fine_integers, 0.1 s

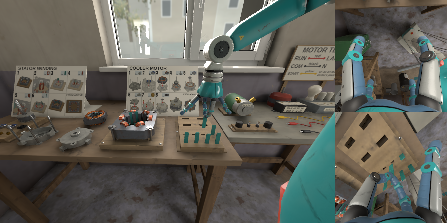R 331 -417 93, 1 -1 -100, -78 63 -1, 0, tips 0 -5 122, 89 0 114, 0 5 122, -91 0 113. L 464 168 419, 0 0 -100, 0 -100 0, 126, tips 0 73 123, 73 0 123, 0 -73 123, -73 0 123. Head -41 26. Camera 146 -61 291, 67 -59 -44, -66 -75 0
33128,-41665,9331,-13543,28319,-115,0,0,-450,12164,8925,0,11441,0,521,12221,-9144,0,11275,46415,16786,41917,31414,1,-29,12610,0,7273,12312,7280,0,12308,0,-7277,12309,-7280,0,12308,-7211,4583

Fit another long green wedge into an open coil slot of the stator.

35052,-39737,13768,-16752,26546,-98,28,0,1858,10225,8592,0,11677,0,-2755,9108,-8631,0,11685,46402,16811,41919,31410,20,-28,12610,0,7273,12312,7280,0,12308,0,-7278,12309,-7280,0,12308,-7209,4581
